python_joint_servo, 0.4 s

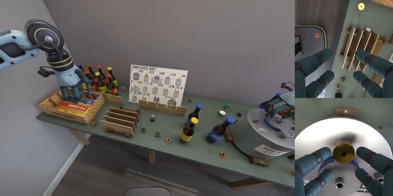R joints 107 74 -111 53 -84 89 -105, 442 -634 953, 0 0 -100, -12 -99 0, 35, tips 19 -26 131, 19 25 131, -19 25 131, -19 -25 131. L joints 122 60 -104 107 -71 99 46, 438 262 1072, 0 0 -100, 100 0 0, 30, tips 18 23 131, 19 -23 131, -19 -23 131, -19 23 131. Torso joints 667. Base. Head 0 45. Camera 134 -1 1370, 71 0 -71, 0 -100 0
right.servo_j([1.869, 1.294, -1.935, 0.920, -1.460, 1.558, -1.834])
right.gripper.move(0.035)
right.move_thumb(0.019, -0.026, 0.131)
right.move_index(0.019, 0.025, 0.131)
right.move_middle(-0.019, 0.025, 0.131)
right.move_ring(-0.019, -0.025, 0.131)
left.servo_j([2.134, 1.051, -1.813, 1.864, -1.237, 1.728, 0.810])
left.gripper.move(0.030)
left.move_thumb(0.018, 0.023, 0.131)
left.move_index(0.019, -0.023, 0.131)
left.move_middle(-0.019, -0.023, 0.131)
left.move_ring(-0.019, 0.023, 0.131)
torso.move(0.667)
base.move(0.000, 0.000, 0.000)
head.move(-0.001, 0.786)

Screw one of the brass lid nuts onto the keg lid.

right.servo_j([1.859, 1.220, -1.985, 0.761, -1.394, 1.539, -2.837])
left.gripper.move(0.031)
